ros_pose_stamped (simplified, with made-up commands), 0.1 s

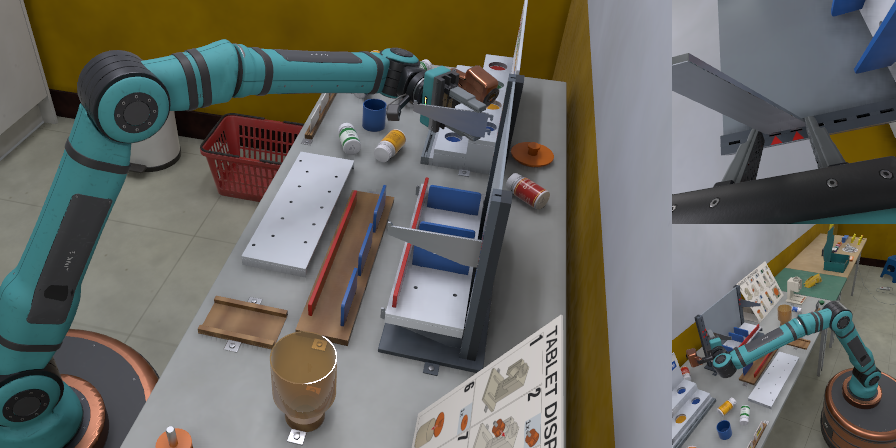R 758 553 231, 84 -54 0, 0 0 -100, 49. Base. Camera 890 -531 868, -26 72 -64, 93 36 2
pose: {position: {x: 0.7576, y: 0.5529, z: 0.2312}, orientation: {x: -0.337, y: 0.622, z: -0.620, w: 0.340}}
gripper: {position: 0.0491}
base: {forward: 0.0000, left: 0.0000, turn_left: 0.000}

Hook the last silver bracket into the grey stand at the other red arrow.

pose: {position: {x: 0.7688, y: 0.5527, z: 0.2301}, orientation: {x: -0.338, y: 0.619, z: -0.623, w: 0.340}}
gripper: {position: 0.0392}
base: {forward: 0.0000, left: 0.0001, turn_left: 0.000}
